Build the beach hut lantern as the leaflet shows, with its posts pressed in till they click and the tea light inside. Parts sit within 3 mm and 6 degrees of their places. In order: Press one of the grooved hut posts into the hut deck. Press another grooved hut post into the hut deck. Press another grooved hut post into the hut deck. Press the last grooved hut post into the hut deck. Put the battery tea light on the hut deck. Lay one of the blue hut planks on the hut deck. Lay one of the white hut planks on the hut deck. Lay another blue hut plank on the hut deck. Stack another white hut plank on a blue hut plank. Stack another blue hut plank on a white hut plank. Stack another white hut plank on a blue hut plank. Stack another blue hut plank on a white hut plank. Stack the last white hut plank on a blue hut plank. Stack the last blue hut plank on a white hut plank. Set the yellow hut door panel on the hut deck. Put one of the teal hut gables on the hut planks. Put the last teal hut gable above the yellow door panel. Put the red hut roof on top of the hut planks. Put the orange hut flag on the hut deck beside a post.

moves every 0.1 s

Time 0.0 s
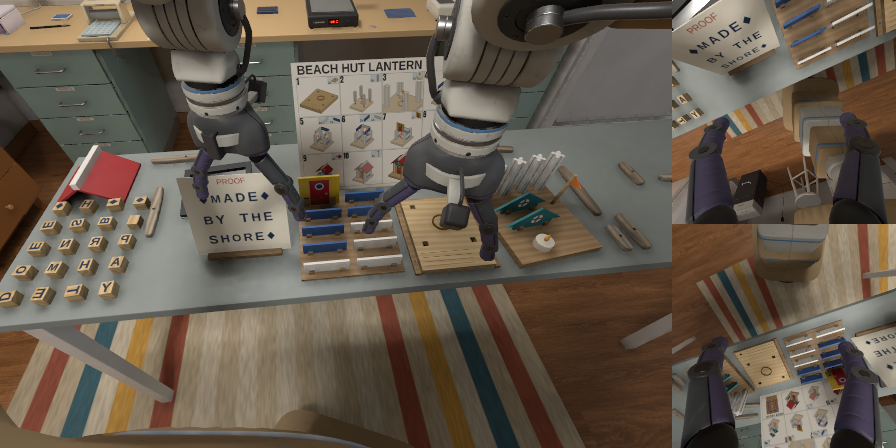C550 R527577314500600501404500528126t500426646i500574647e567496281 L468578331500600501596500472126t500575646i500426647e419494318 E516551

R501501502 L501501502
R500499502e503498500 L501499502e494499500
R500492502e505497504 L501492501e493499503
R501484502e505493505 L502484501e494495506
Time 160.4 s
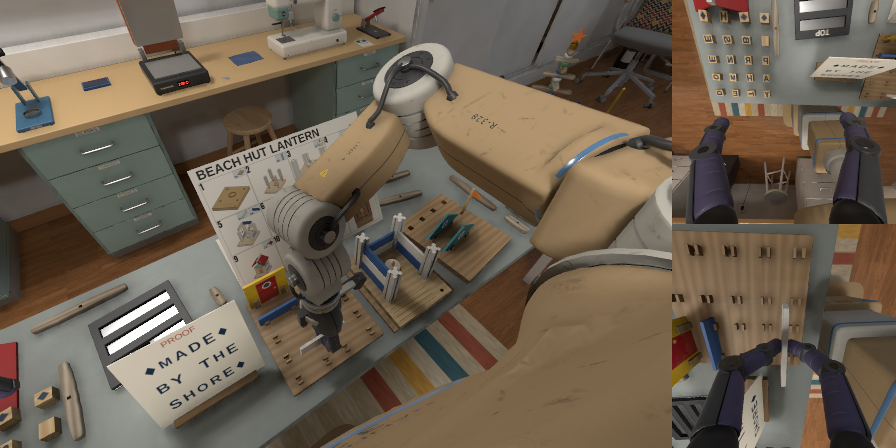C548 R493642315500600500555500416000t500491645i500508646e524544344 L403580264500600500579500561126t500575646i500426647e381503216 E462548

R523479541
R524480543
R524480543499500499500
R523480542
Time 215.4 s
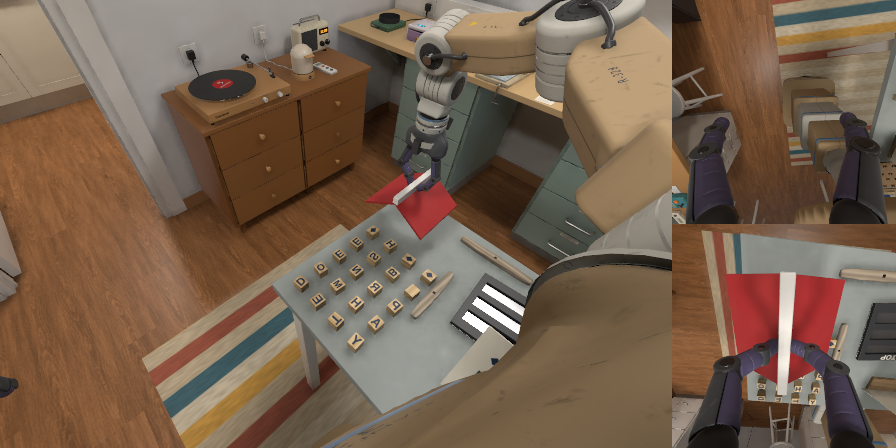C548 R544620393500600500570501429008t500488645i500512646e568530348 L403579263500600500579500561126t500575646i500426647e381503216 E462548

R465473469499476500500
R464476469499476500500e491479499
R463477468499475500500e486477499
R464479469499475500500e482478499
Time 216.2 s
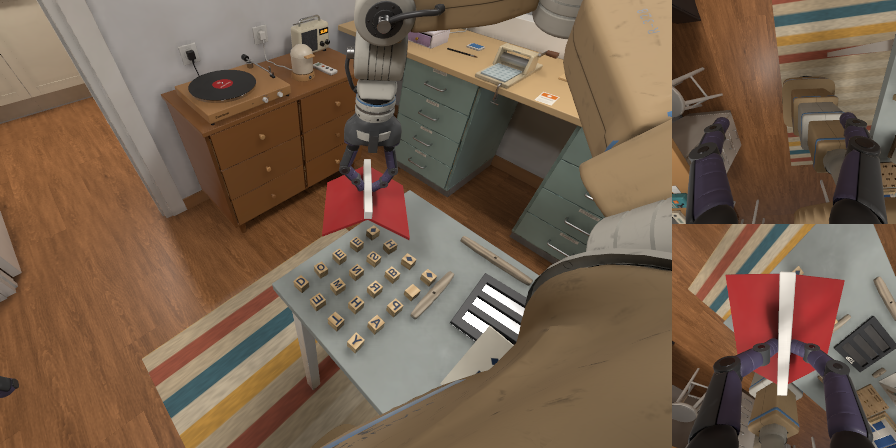C548 R513598368500600501600500495008t500488645i500512646e558512346 L403579263500600500579500561126t500575646i500426647e381503216 E462548

R466482470499476500500e472480493
R468486472499478500500e473485494
R476491479499486501500e480490495
R485495486500493501500e486495497
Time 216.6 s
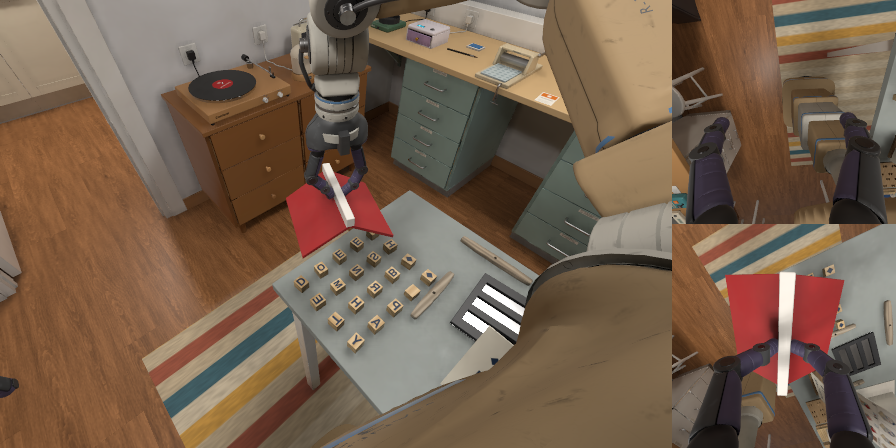C548 R499591356501600500596499528008t500488645i500512646e548505343 L403579263500600500579500561126t500575646i500426647e381503216 E462548

R494498493
hold
R501501499499500500500
R501501499
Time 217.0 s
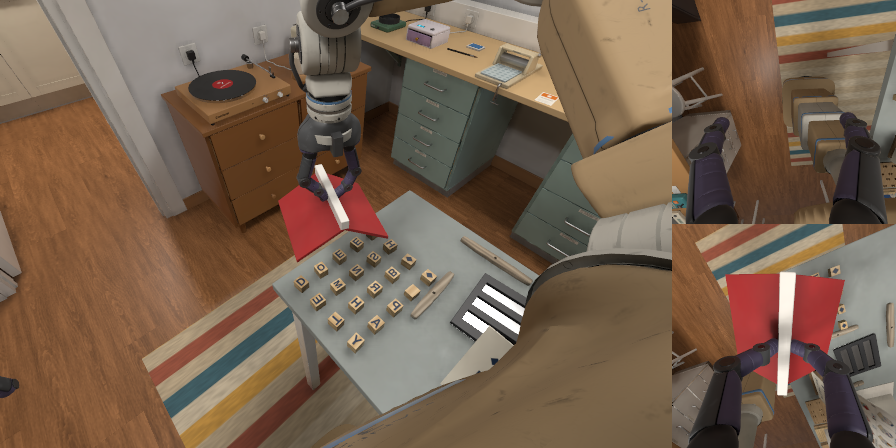C548 R496590354500600500595500531008t500488645i500512646e546505343 L403579263500600500579500561126t500575646i500426647e381503216 E462548

hold
hold
B498499496
B493498488
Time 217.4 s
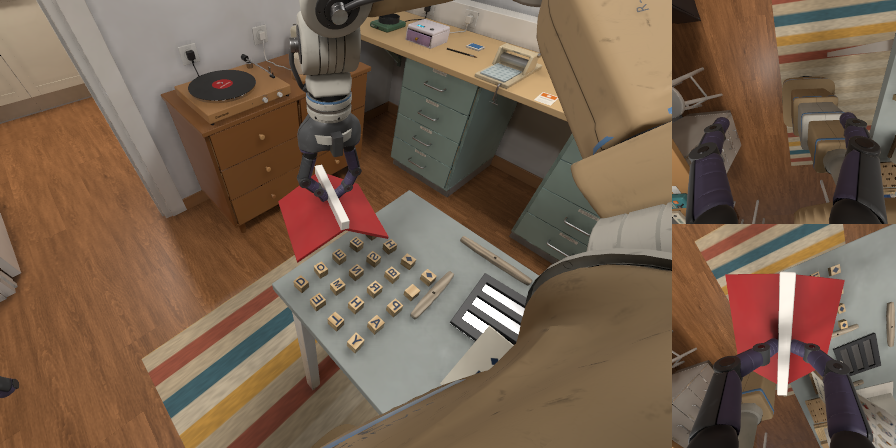C548 R496590354500600499595500531008t500488645i500512646e547505343 L403579263500600500579500561126t500575646i500426647e382503216 E462548

B488497479
B484496470
B480495463
B475495454
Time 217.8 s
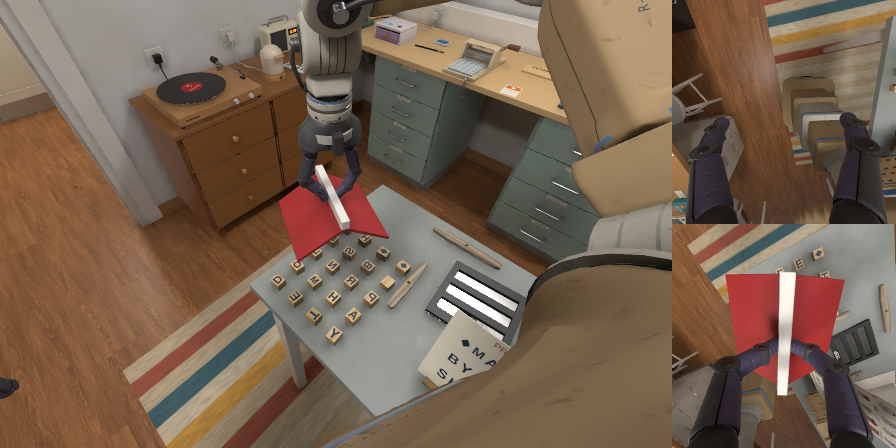C548 R496590354500600500595500531008t500488645i500512646e550505341 L403579263500600500579500561126t500575646i500426647e382503217 E462548

B471494448
B468493441
B465492435
B462492430
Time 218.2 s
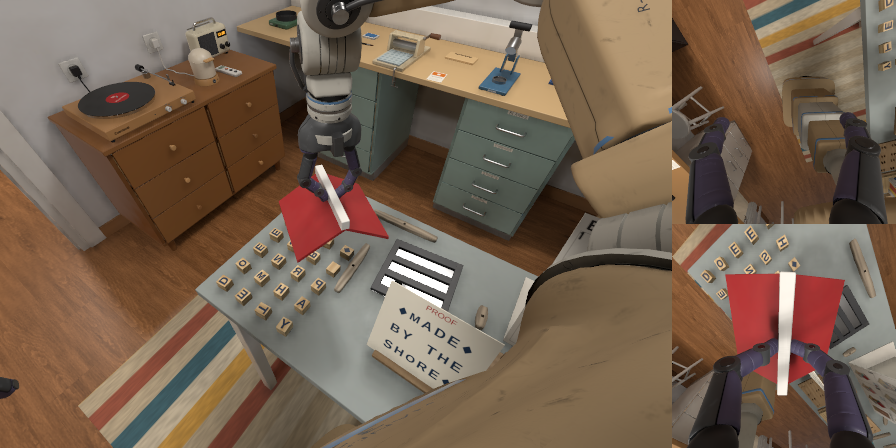C548 R496590354500600499595500531008t500488645i500512646e547505343 L403579263500600500579500561126t500575646i500426647e381503216 E462548

B459492427
B457492422
R502500498 B457491421
B455491418
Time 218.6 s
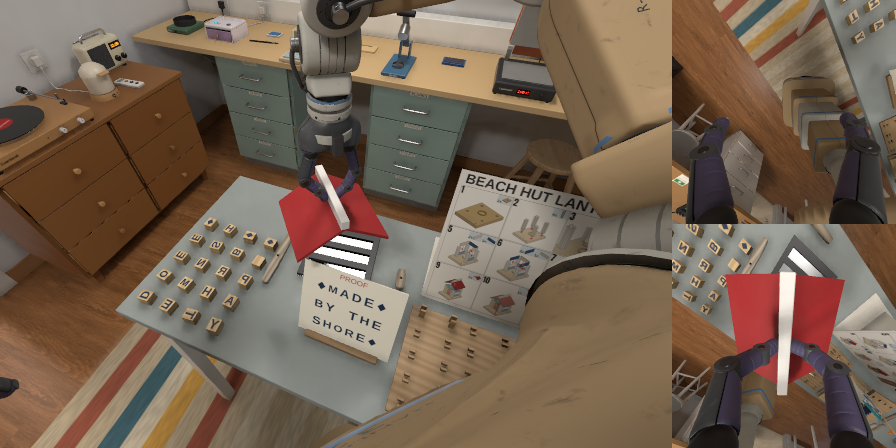C548 R496590354500600500595500531008t500488645i500512646e547505343 L403579263500600500579500561126t500575646i500426647e381503216 E462548

B456491419
B456492419
B455492419
B457492423
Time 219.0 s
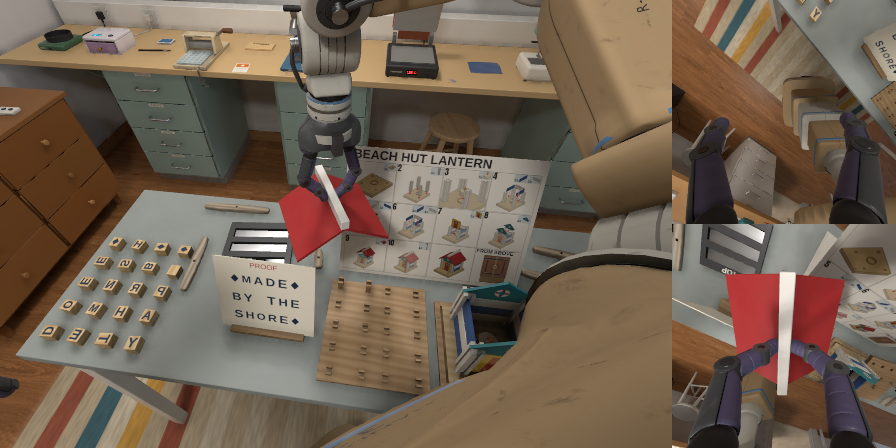C548 R496590354500600499595500531008t500488645i500512646e552505340 L403579263500600500579500561126t500575646i500426647e383503218 E462548

B460491426
B462492431
B465493435
B468493442
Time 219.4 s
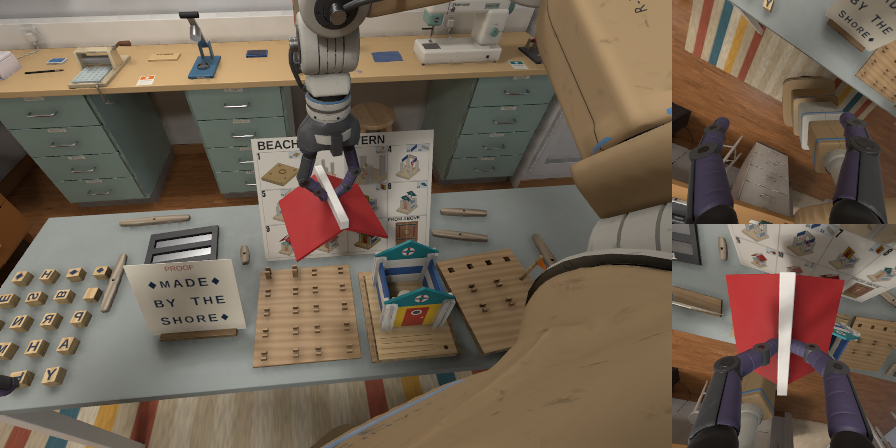C548 R495590355500600500595500531008t500488645i500512646e548505343 L402579264499600500579500561126t500575646i500426647e380503220 E462548

B471493448
R492504509500500499500 B476495455
B480496461
B484496471
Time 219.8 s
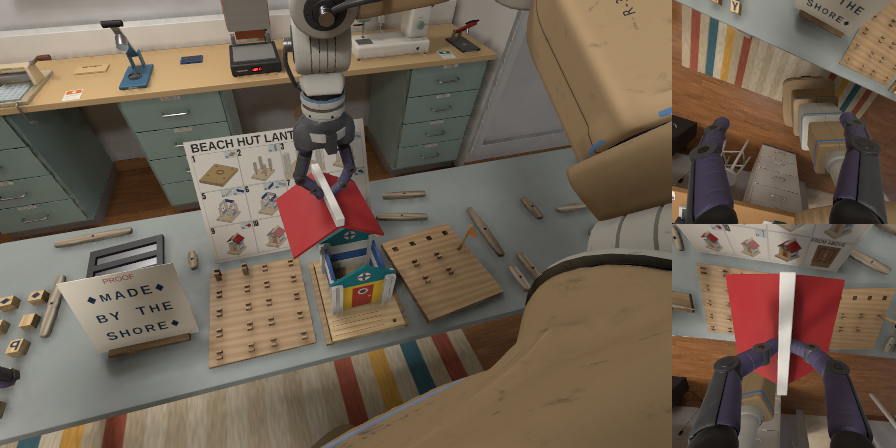C548 R493590357500600500595500532008t500488645i500512646e541506346 L401579267500600500579500561126t500575646i500426647e379503221 E462548

B488497480
B493498488
hold
hold
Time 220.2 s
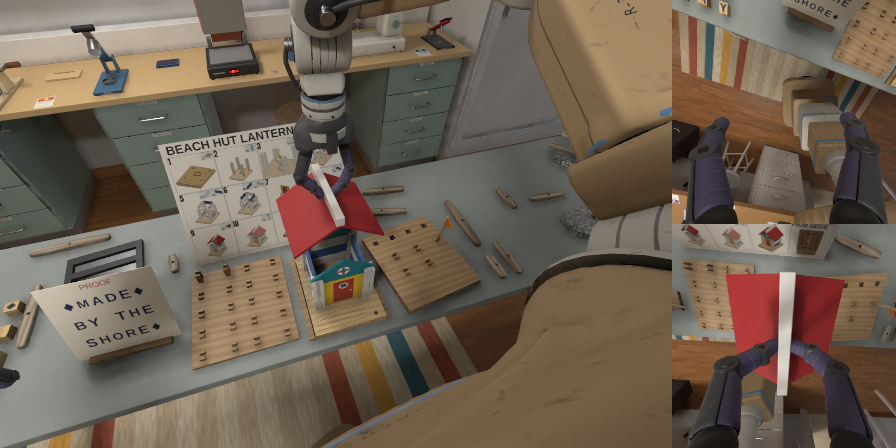C548 R493590357500600500595500532008t500488645i500512646e540506347 L401579267499600500579500561126t500575646i500426647e378503221 E462548

hold
hold
hold
hold
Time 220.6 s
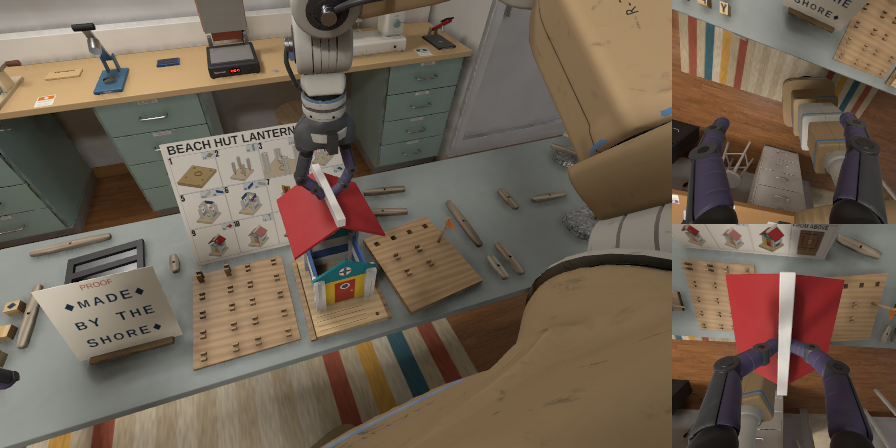C548 R494590357500600500595500532008t500488645i500512646e541505346 L401579266499600500579500561126t500575646i500426647e379503221 E462548

hold
R501515502
R504530502500501500500
R506540501500502499500
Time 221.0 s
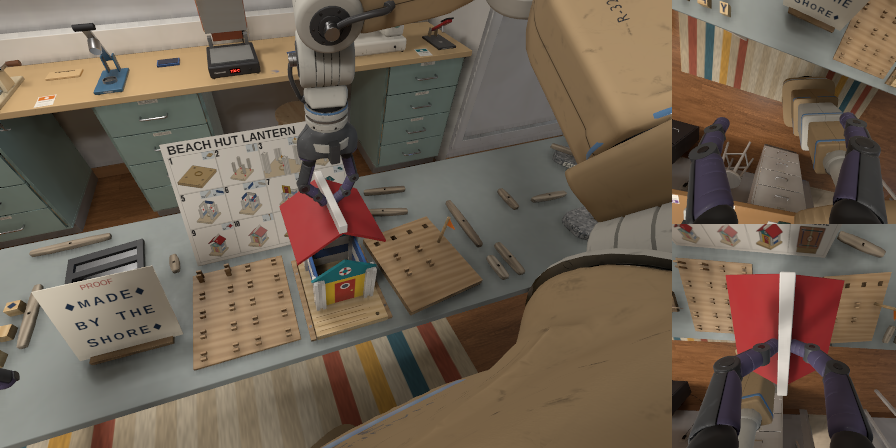C548 R495596357500600501595500531008t500488645i500512646e542509348 L401579266499600500579500561126t500575646i500426647e379503221 E462548

R507545501500503499500
R504540501
R502532501
R500518501
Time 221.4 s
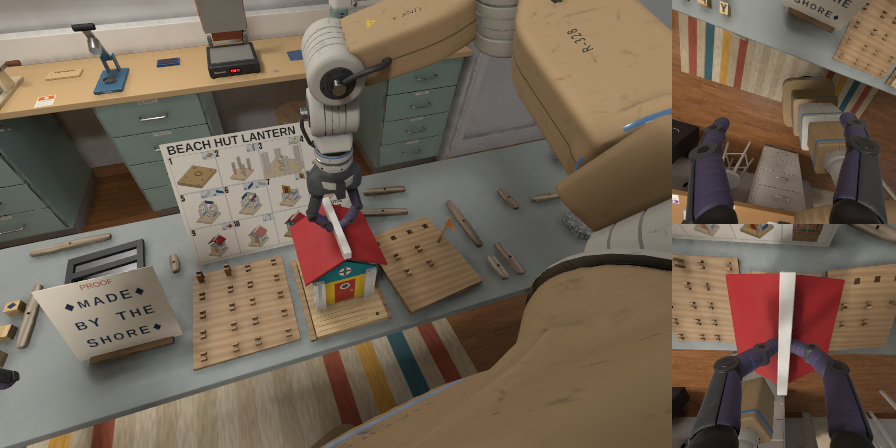C548 R497611357501600500596499529008t500488645i500512646e541519351 L401579266499600500579500561126t500575646i500426647e379503221 E462548

hold
R499501502
R499501502
hold
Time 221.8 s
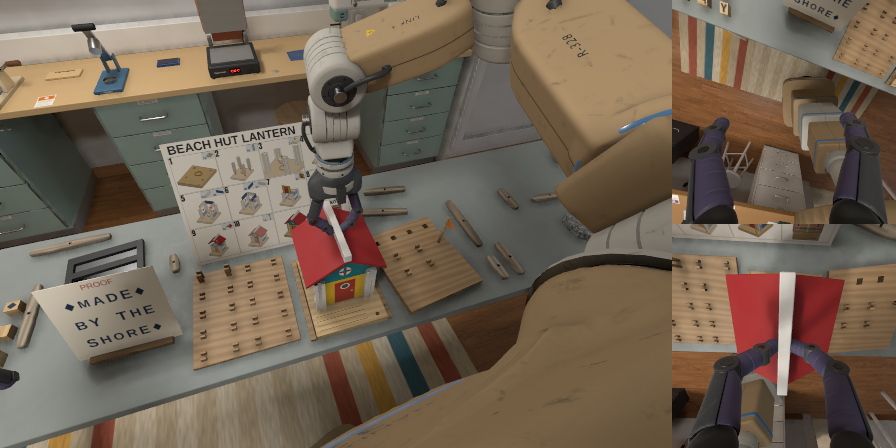C548 R497614357501600501596499529008t500488645i500512646e541519351 L401579266499600500579500561126t500575646i500426647e379503221 E462548

hold
R499501502
R498502504
hold
R498502503
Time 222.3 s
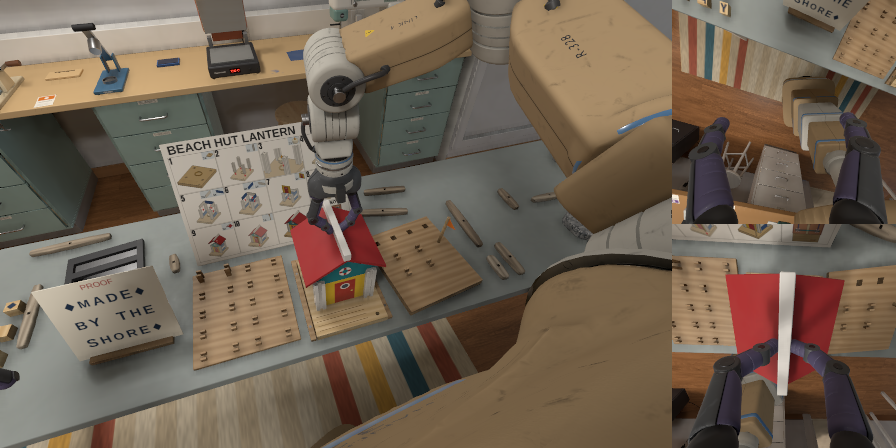C548 R497614358501600501596499529008t500488645i500512646e541520351 L401579266499600500579500561126t500575646i500426647e379503221 E462548

hold
hold
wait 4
R499502500
R500503498
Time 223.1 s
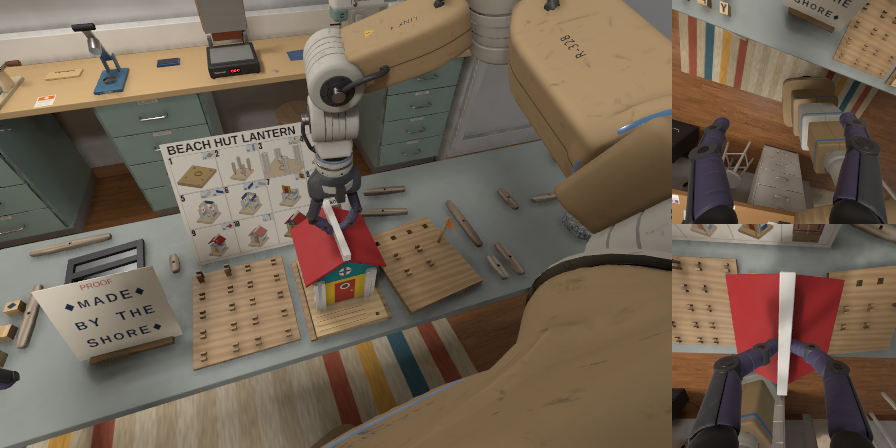C548 R497614358501600501596499529008t500488645i500512646e541520351 L401579266499600500579500561126t500575646i500426647e379503221 E462548

R500504498
R499504500
R498504501
R499504502
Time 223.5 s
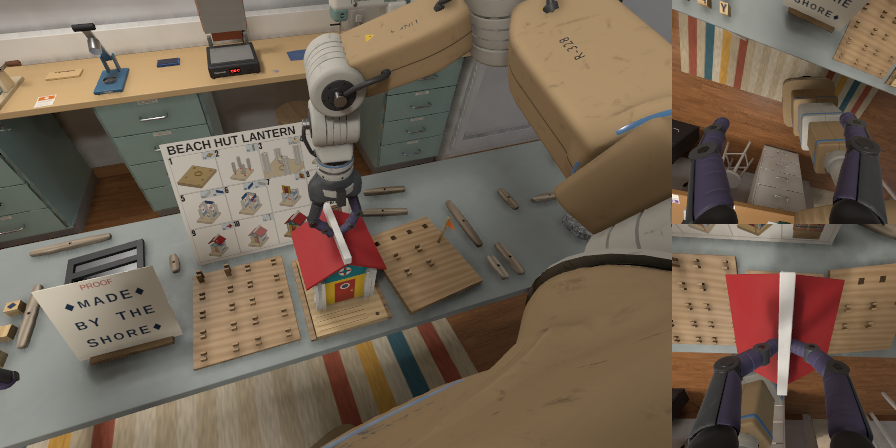C548 R497615357501600501596499529008t500488645i500512646e541520351 L401579266499600500579500561126t500575646i500426647e379503221 E462548

R499504502
R499504501
R499504501
R499504501
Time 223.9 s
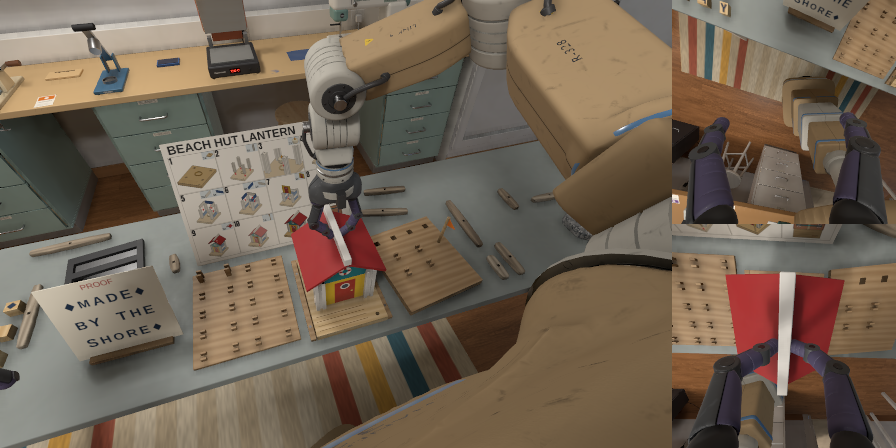C548 R497617357501600501596499529008t500488645i500512646e541521351 L401579266499600500579500561126t500575646i500426647e379503221 E462548

R499505502
R498505502
R498505501
R499504501
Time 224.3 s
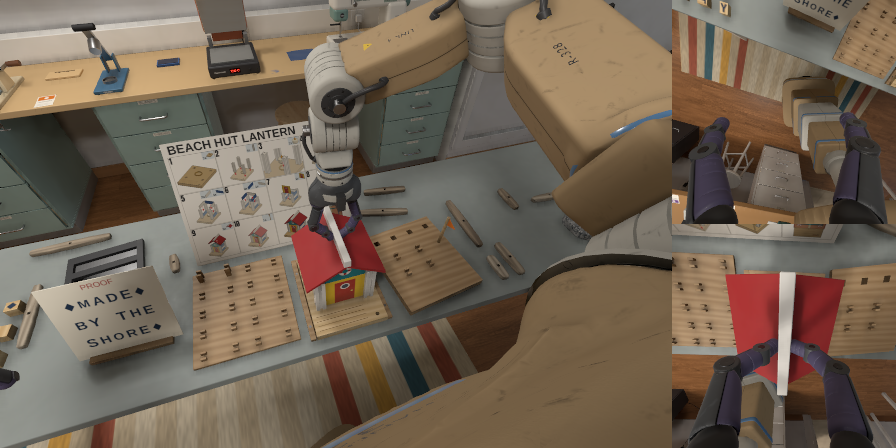C548 R497618357501600501596499529008t500488645i500512646e540522351 L401579266499600500579500561126t500575646i500426647e379503221 E462548

R499503501
R499503502
hold
R499501502
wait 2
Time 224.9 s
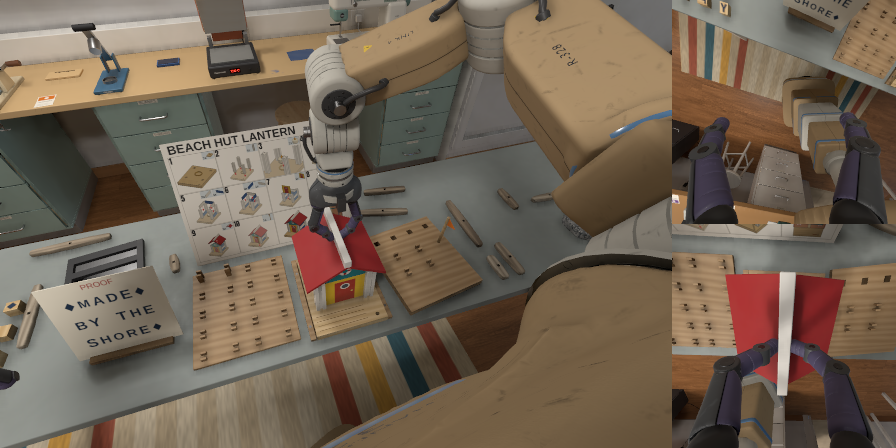C548 R497619357501600501596499529007t500488645i500512646e540522351 L401579266499600500579500561126t500575646i500426647e379503221 E462548

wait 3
Rt500523488i500467480
R499502501t500511495i500483492
Rt500499500i500500501
Rt500498500i500502500
Rt500496500i500504500
Rt500495500i500505499
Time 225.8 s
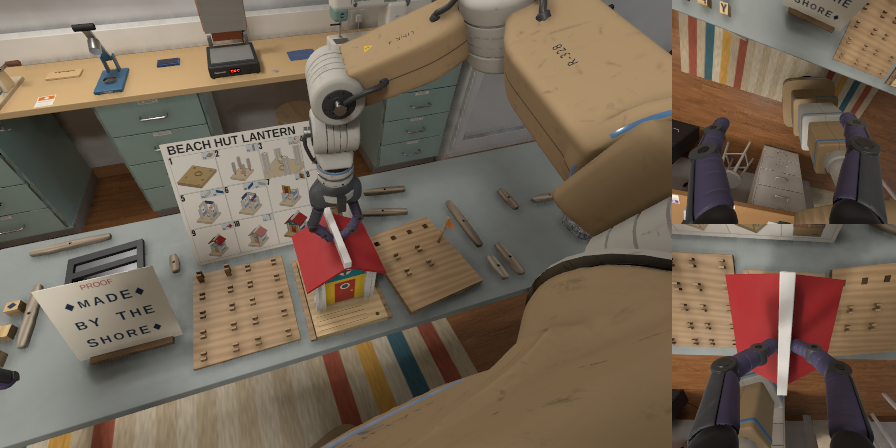C548 R498619357501600501596499529014t500484645i500515646e540522352 L401579266499600500579500561126t500575646i500426647e379503221 E462548

Rt500494500i500506500
Rt500496501i500504501
hold
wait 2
R498499501
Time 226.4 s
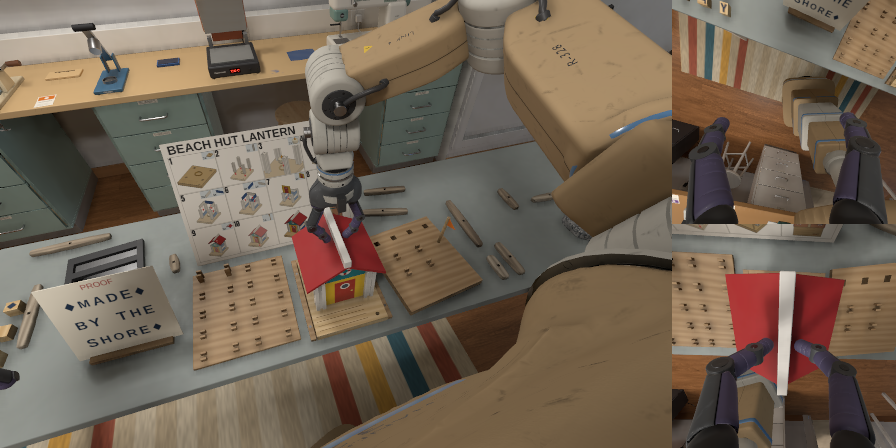C548 R498619357501600501596499529024t500480646i500520647e540523352 L401579266499600500579500561126t500575646i500426647e379503221 E462548

R498486501
R501473502
R509468506500502500500
R519472510500505500500
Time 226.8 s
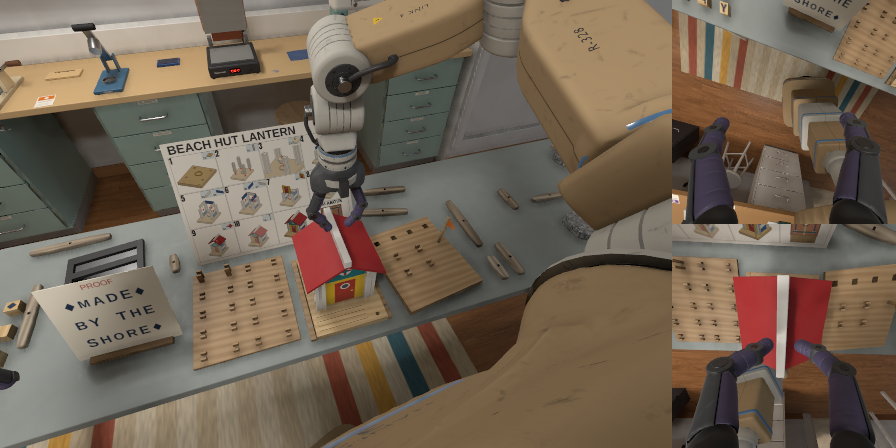C548 R498610357501600501596499528024t500480646i500520647e544517351 L401579266499600500579500561126t500575646i500426647e379503221 E462548

R531487516500511500500
R540505519500515499500
R543514521499517500500
R545517522499517500500
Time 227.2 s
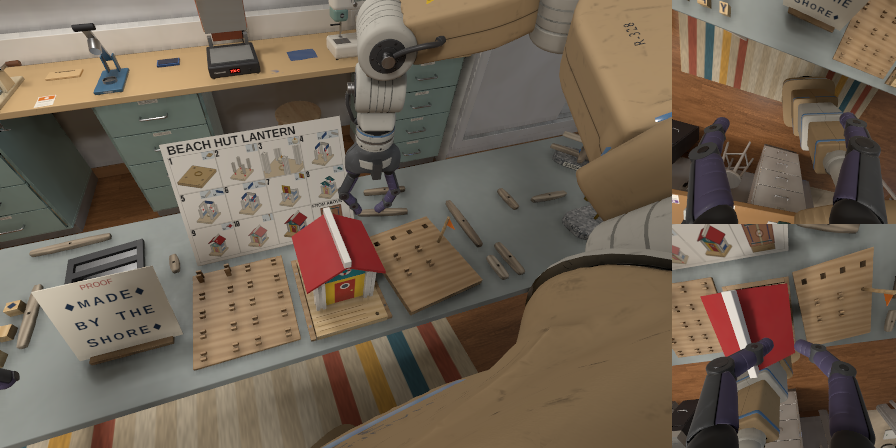C548 R516607365500600501600500508024t500480646i500520647e559518350 L401579266500600500579500561126t500575646i500426647e379503221 E462548

R544518521500517500500
R543517520500517499500e537510492
R544517520500518499500e536509490
R542517521500517500500
